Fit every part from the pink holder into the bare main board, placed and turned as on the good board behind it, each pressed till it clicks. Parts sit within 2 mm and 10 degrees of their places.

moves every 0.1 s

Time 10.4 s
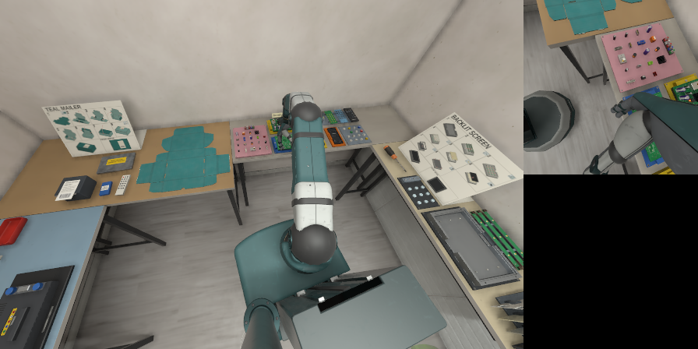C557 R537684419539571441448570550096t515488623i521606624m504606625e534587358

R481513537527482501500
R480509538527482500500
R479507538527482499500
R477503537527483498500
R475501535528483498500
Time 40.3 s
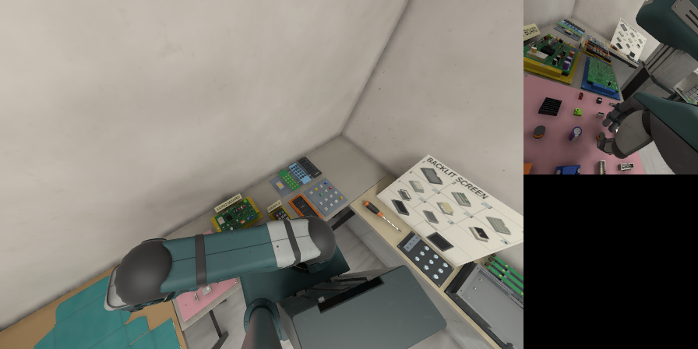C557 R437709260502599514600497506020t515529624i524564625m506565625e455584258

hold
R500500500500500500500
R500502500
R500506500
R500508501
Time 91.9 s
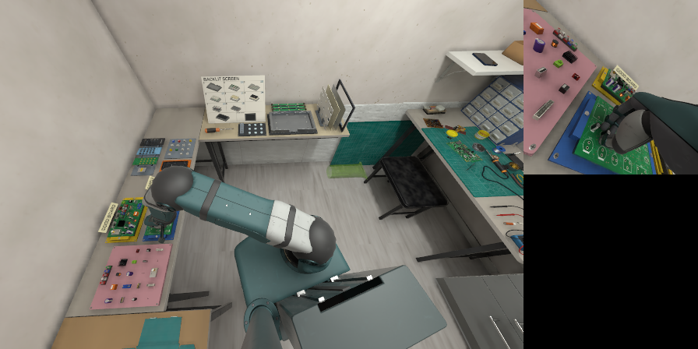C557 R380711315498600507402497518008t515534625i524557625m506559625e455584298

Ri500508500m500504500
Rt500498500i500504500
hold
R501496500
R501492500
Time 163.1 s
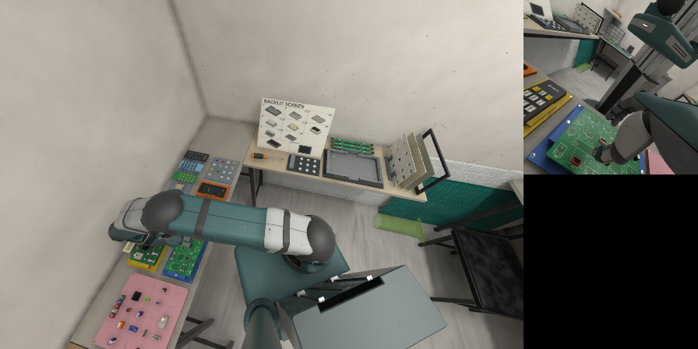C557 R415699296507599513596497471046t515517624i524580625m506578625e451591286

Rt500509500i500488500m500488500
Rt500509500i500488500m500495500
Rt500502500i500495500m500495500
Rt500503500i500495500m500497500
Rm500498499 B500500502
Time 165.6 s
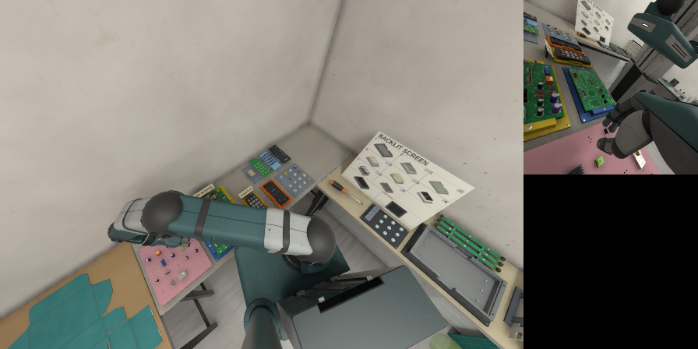C557 R415699295507599513596497472020t515529624i524564625m506564625e448591287

R500500499 B564504573
B559504566
B552503561
B545503552
B536502541
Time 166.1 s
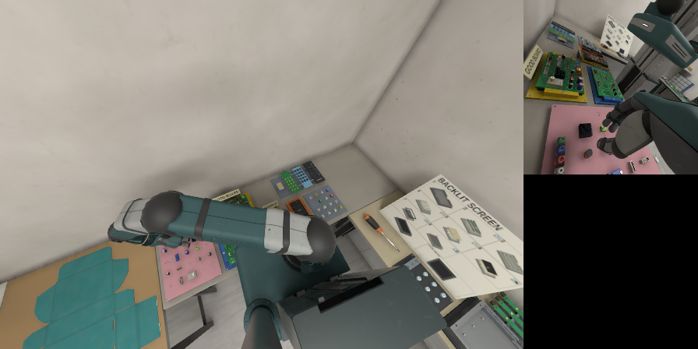C557 R415699295507599513596497472020t515529624i524564625m506564625e451591286

B526501529
R501499501 B515501515
R501499501
hold
hold
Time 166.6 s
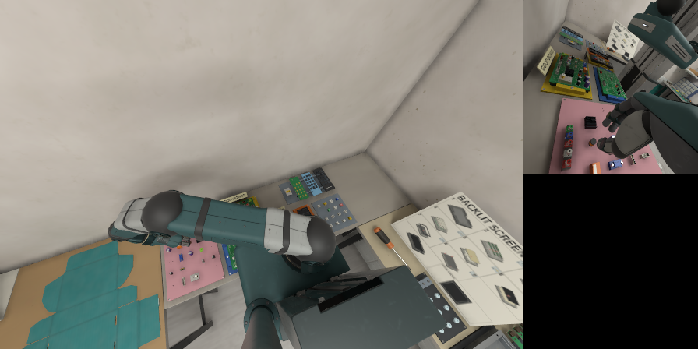C557 R415699296507599513596497471020t515529624i524564625m506564625e451591286

hold
hold
hold
hold
hold
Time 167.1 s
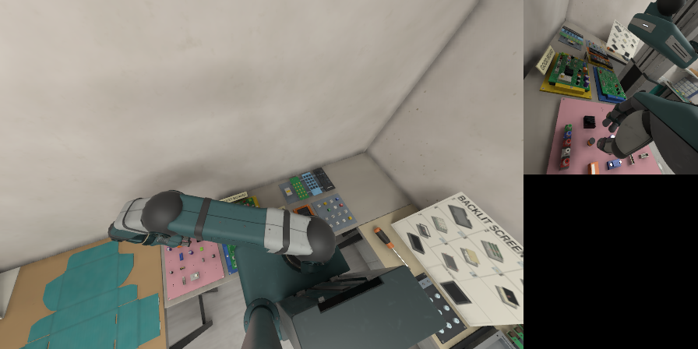C557 R415699296507599513596497471020t515529624i524564625m506564625e451591286

hold
R502503502 B500500500
R503506504
R502511504500501500500
R501514502
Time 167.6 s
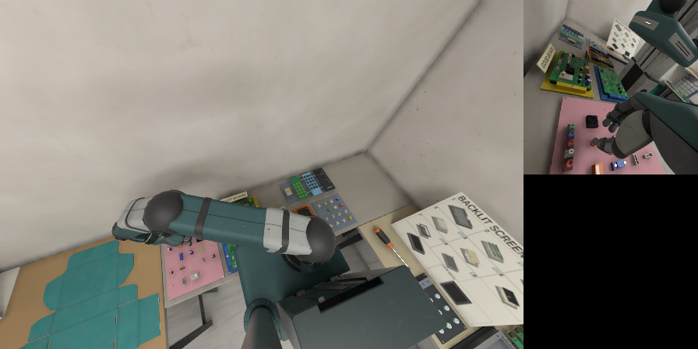C557 R416703297507599513595497470020t515529624i524564625m506564625e450593287

R501516500
R500515500
R501513500
R500509500
hold
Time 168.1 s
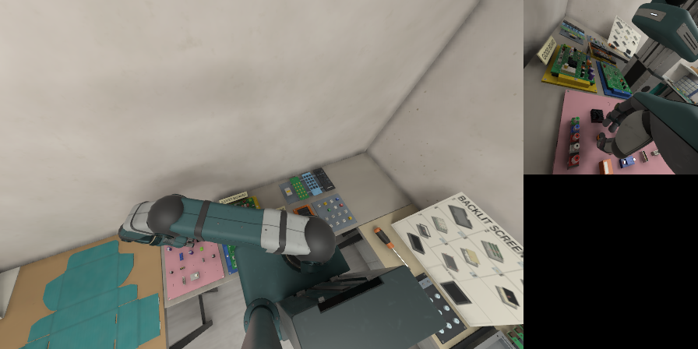C557 R416709297507599513595497470020t515529624i524564625m506564625e449599287

hold
hold
hold
R501504501
R501508501499499501500
R500509500
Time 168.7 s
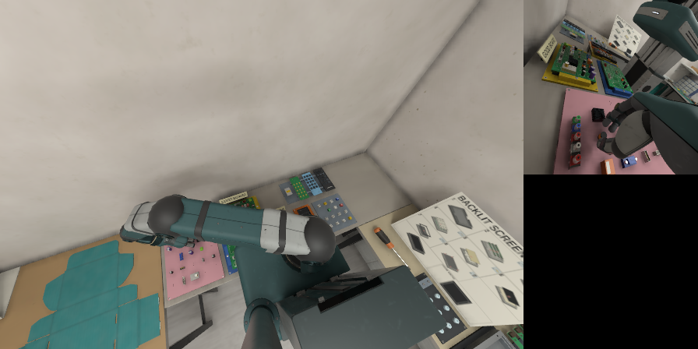C557 R416711297506599512596497471020t515529624i524564625m506564625e449600288

R500507500
R500505500
R500503500
hold
hold
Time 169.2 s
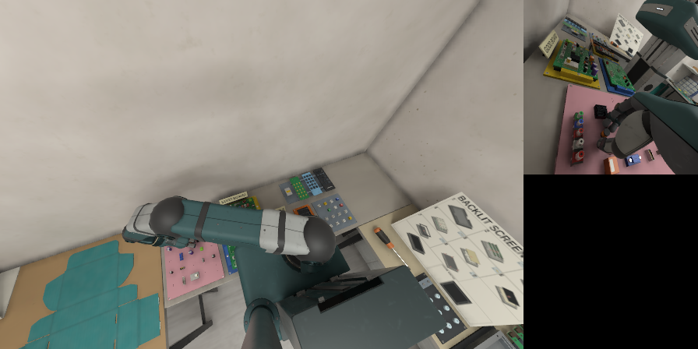C557 R416713297506599512596498471020t515529624i524564625m506564625e449602288

hold
Rt500506500i500496500m500495500
hold
Ri500496500m500495500
Rt500505500i500495500m500495500
Rt500504500m500495500
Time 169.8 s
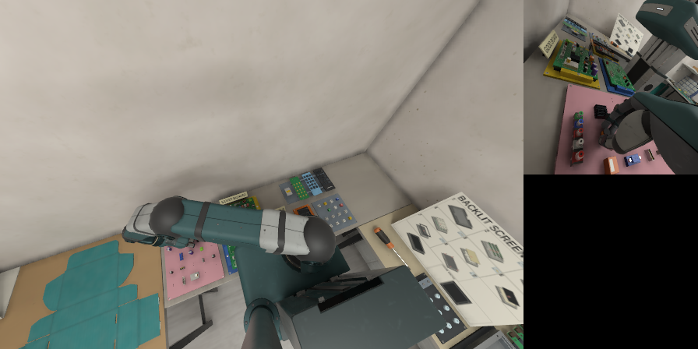C557 R416713297506599512596498471008t515536625i524559625m506558625e449602288

Rt500504500i500495500m500495500
Rt500502500i500499500m500499500
Rt501506498i499498499m500498499
Rt501508497i499497499m500497498
hold
Rt500508498i499495499m500495498
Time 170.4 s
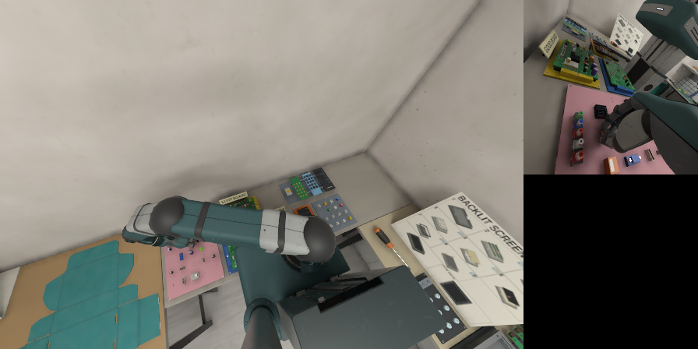C557 R416713297506599512596498471005t515537624i524558626m507557626e449602288

hold
R500499500i499495498
R500498500
R500497500
R500496500
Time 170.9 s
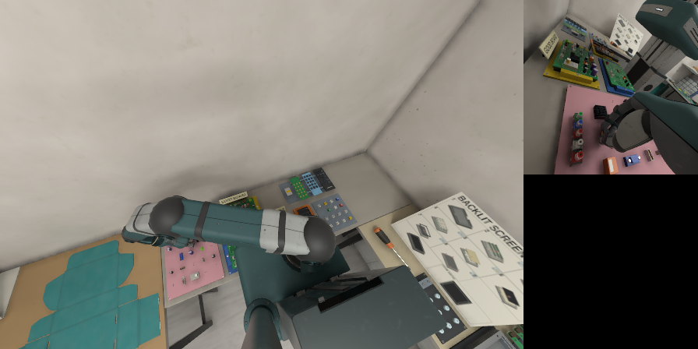C557 R416712297506599512596498471005t515537625i524557625m507556626e449601288

R500494500
R500492500
R501488500
R501483500
R500482500
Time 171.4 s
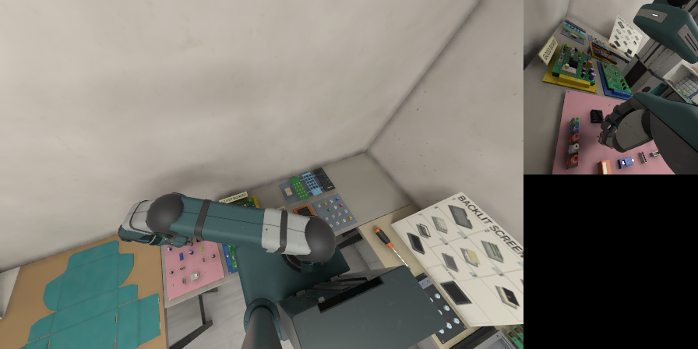C557 R416707297506599512596498471005t515537625i524557625m507556626e450596287

R500485500t502509497
R500491500
R500496500
hold
hold
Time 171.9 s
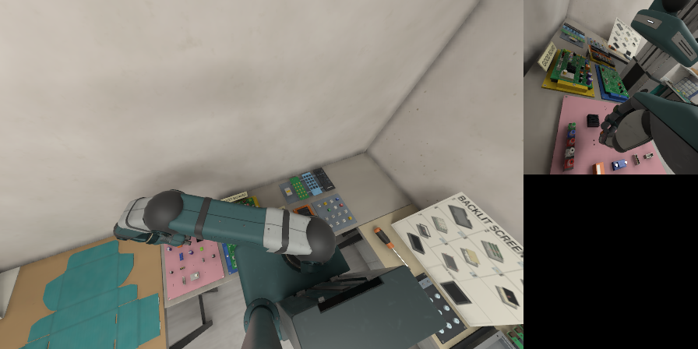C557 R416703297506599512596498471004t515537625i524557625m507556626e450593287

R505496501500501500500
R512492503
R523491506500502500500
R534492509500504500500
R546495511500505500500
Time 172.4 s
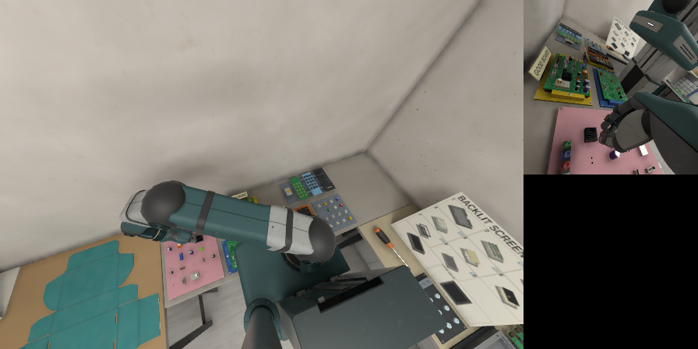C557 R425700299506599512595498468004t516537625i524557625m507556626e454584289

R556498511500506499500
R561499510500506499500
R563499507500506500500
R564499504500507500500
R564499501500507499500
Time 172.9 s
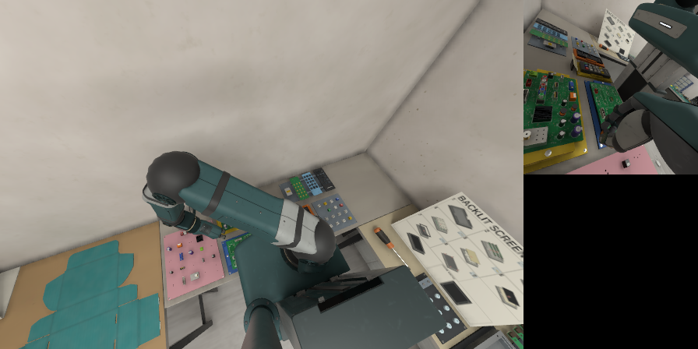C557 R457699304507599511591499458004t516537625i524557625m507556626e463568296

R561499498500506499500
R557499495500506499500
R549499494500505499500
R539500494500504499500
R526500496500503499500
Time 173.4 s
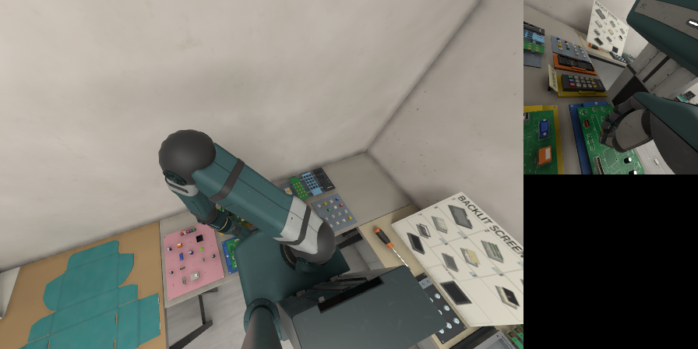C557 R485699302508599510586498449004t516537625i524557625m507556626e470561302

R515500497500502499500
R507500498
hold
hold
hold
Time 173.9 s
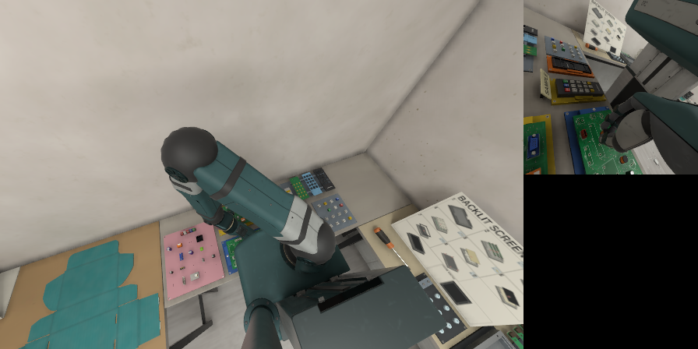C557 R489699301509599510585497447004t516537625i524557625m507556626e470561302

B499500504
B495500518
B490500537
B486499553
B484499562
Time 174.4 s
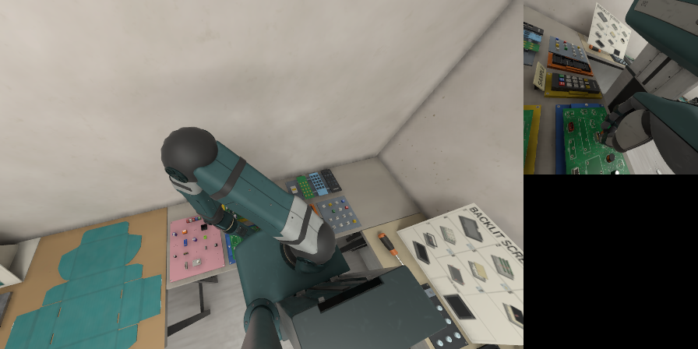C557 R489699301509599510585497447004t516537625i524557625m507556626e471561305

B484499562
B486499555
B489499543
B493500524
hold
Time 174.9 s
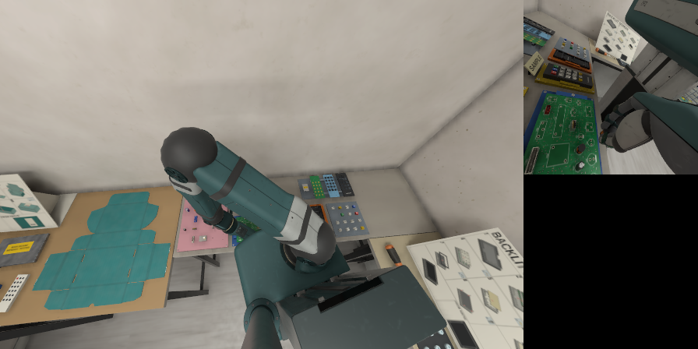C557 R489699301509599511585497447004t516537625i524557625m507556626e470561303

hold
hold
Rt500508498i499496499m499495498
hold
hold
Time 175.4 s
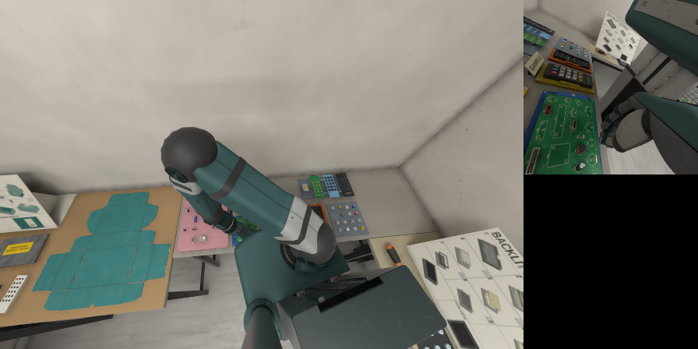C557 R489699301509599510585497447004t515537625i524558626m506556626e470561302

hold
hold
R501503501
R501507502
R501511502500501500500
R500514501
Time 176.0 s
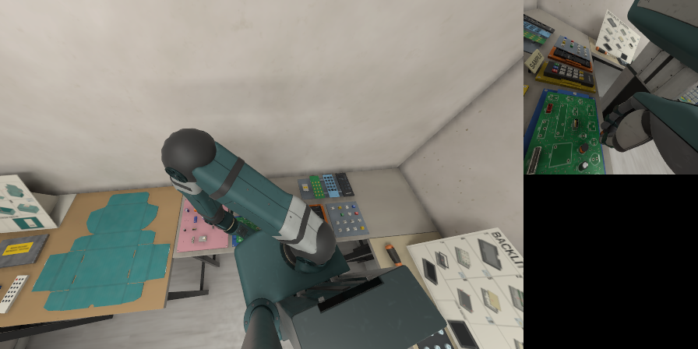C557 R489702301509599510585497447004t515537625i524558626m506556626e469563304

R500516501
R500516500
R501513500
R500509500
hold
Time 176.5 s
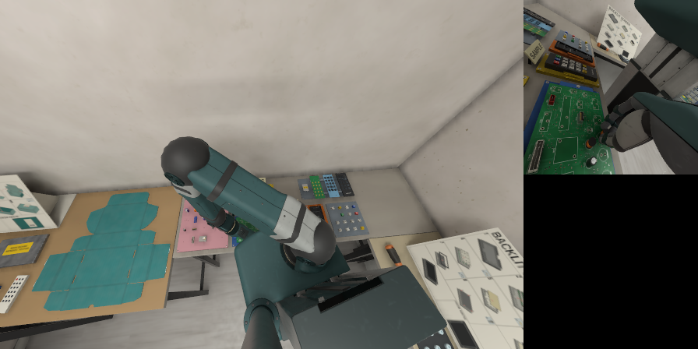C557 R489709301509599510584497446004t515537625i524558626m506556626e465570306

hold
hold
R501501500500499501500
R501502500
R500503501
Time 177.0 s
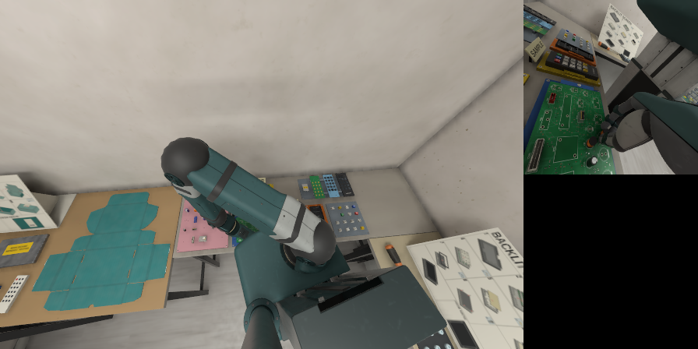C557 R489710301508599510585498447004t515537625i524558626m506556626e464571306

R500503501500500500500
R500503500
hold
hold
R500501500
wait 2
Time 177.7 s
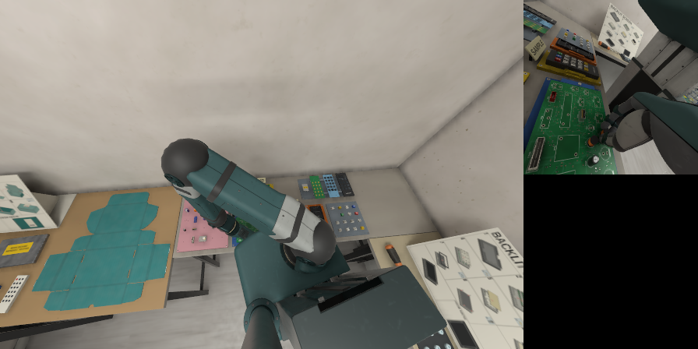C557 R489711301509599510585498447004t515538625i524558626m506555625e464572306

Rt500504499i500498499m500498499
Rt500499500i500500501m500499500
Rt500498500i500502500m500502500
Rt500496500i500504500m500505500
Rt500493500i500508500m500509500
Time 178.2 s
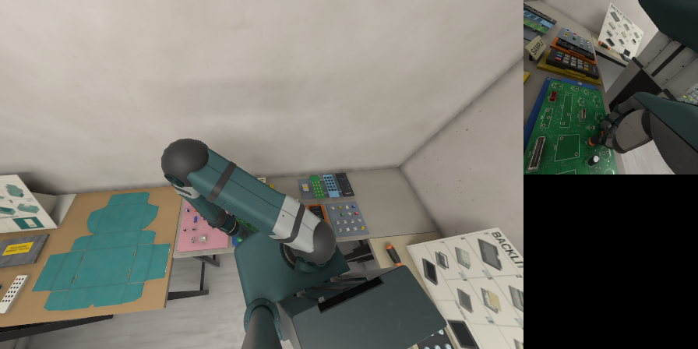C557 R489711301508599510585498447010t515535625i524560626m506558625e464572306

Ri500507500m500508500
Rt500496500i499502500m500504500
hold
Rm500499500
Rt500501500
R500498500
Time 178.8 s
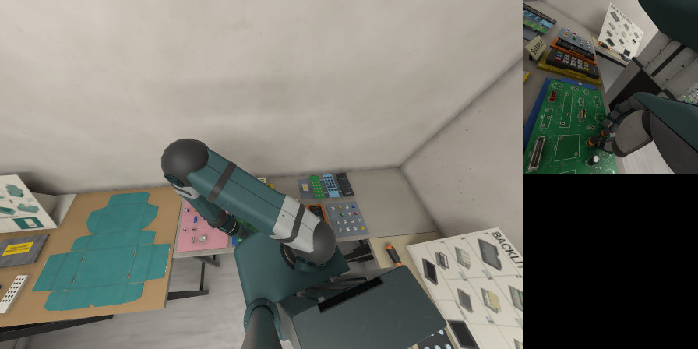C557 R489711301509599510585498447019t515530625i523564626m506563625e464572306

R500496500
R500493500
R500491500
R501493501
R503496501
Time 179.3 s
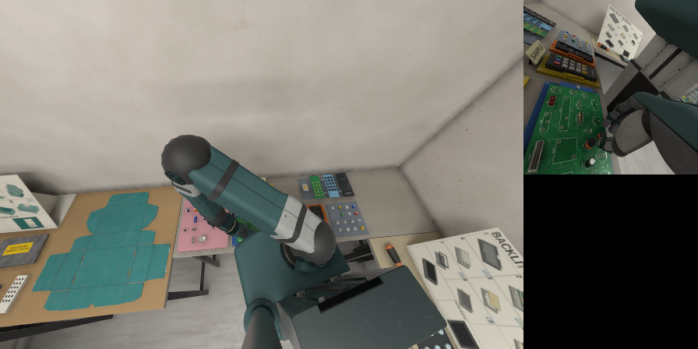C557 R489707301508599510585498447018t515531625i523564626m506563625e466569305

hold
R502499500500500500500
hold
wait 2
Rt500507500i500493500m500495500
R500500500
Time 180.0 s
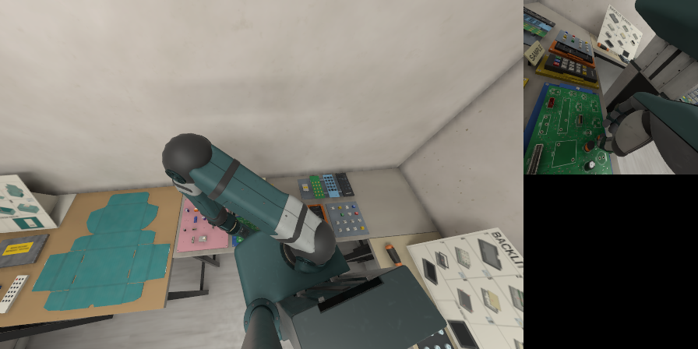C557 R490707301508599509585498447016t515532625i523563626m506563625e466568306

Ri500493500m500495500
Rt500506499i500493499m500495499
R500501500t500506500i500493500m500495500
R500504500m500495500
R500506500t500504500m500496501
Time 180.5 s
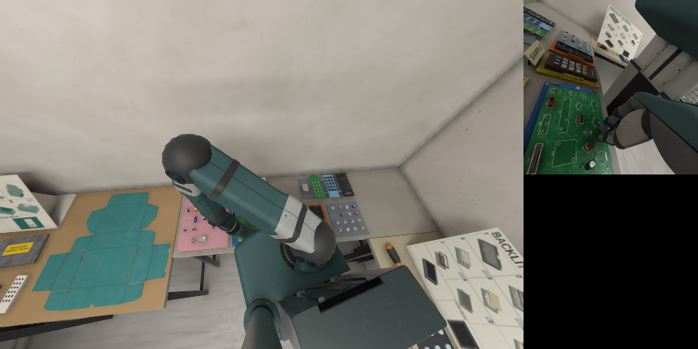C557 R490707301508599509585498447000t515540625i524553626m506555625e466569306

R500507500t500504499i500497499m500499500
R500508500t501513495i498492497m500495497
Rt502523490i497487495m499490494
Rt503527488i496486494m499487493
Rt503526488
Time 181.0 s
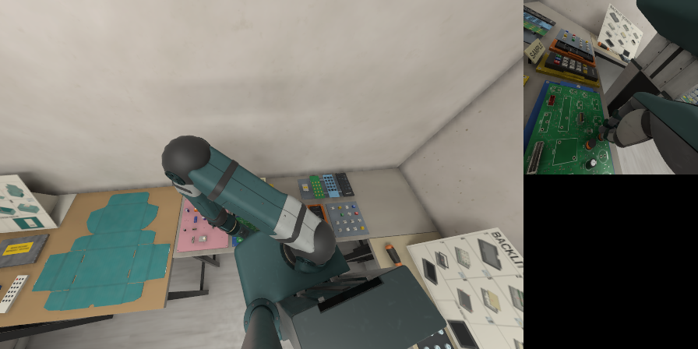C557 R490709301508599510585498447000t515544624i525549625m506555626e465570306

hold
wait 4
R501507500
hold
hold
R501500501t502522490i496491496m499488494
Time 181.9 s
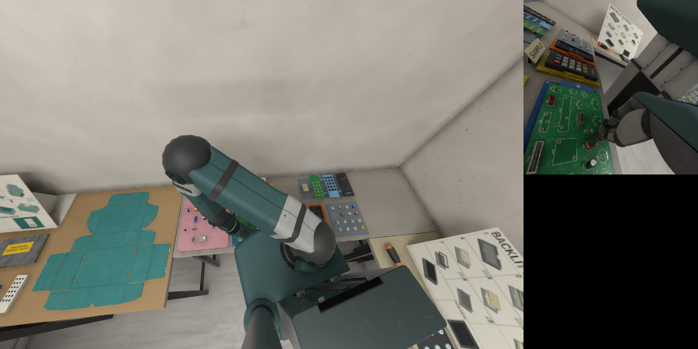C557 R490708302508599509585498447000t516544624i525548625m507555626e466569307

Rt501508496i498500499m499496497
Rt500492499i499511500m500505498
R501500500t500486500i500514501m500508499
R501498499t501484501m500509500
R500495499t501486502i500508501m500506501
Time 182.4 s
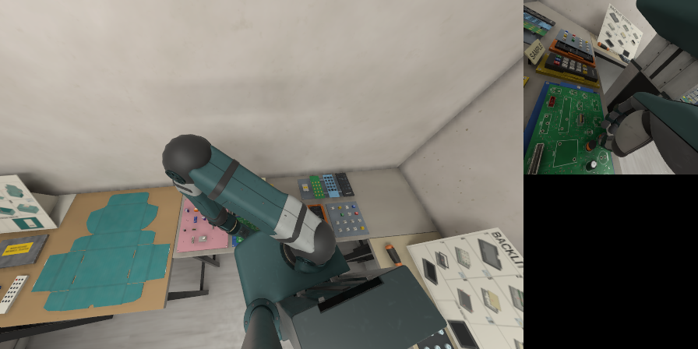C557 R490708301508599509584498447012t515534624i525560626m507562625e466569306

R500491500t500496501m500502501
R499488501
R496487502t500502500m500499500
R490487504
R480491508
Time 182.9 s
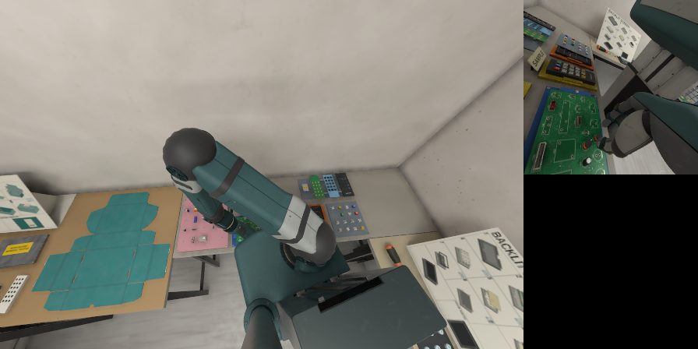C557 R487701303508599509585498447019t515530625i524563626m506564626e469564305

R469497513500500499500t500501500
R458500518
R449501521
R443501523
R441501523501500500500
